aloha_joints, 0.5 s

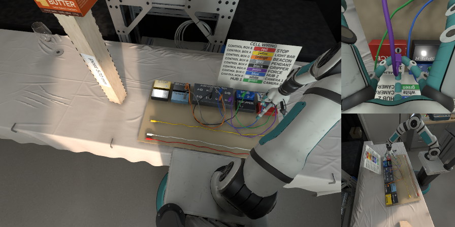R joints 30 44 97 1 37 -67, 555 -280 98, 4 -1 -100, 80 60 2, 113, tips 0 -118 127, 112 -37 129, 9 10 143, -36 50 147, -12 -7 144. Torso joints 663. Base. Camera 6 196 870, 46 8 -88, 17 -99 0
[0.520, 0.764, 1.691, 0.017, 0.649, -1.173, 0.71, 0.000, -0.118, 0.127, 0.112, -0.037, 0.129, 0.009, 0.010, 0.143, -0.036, 0.050, 0.147, -0.012, -0.007, 0.144, 0.663, 0.000, 0.000, 0.000]

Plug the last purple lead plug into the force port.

[0.508, 0.799, 1.692, -0.032, 0.595, -1.137, 0.62, 0.000, -0.118, 0.127, 0.112, -0.037, 0.129, 0.000, 0.002, 0.136, -0.036, 0.050, 0.147, -0.001, 0.000, 0.137, 0.662, 0.000, 0.000, 0.000]
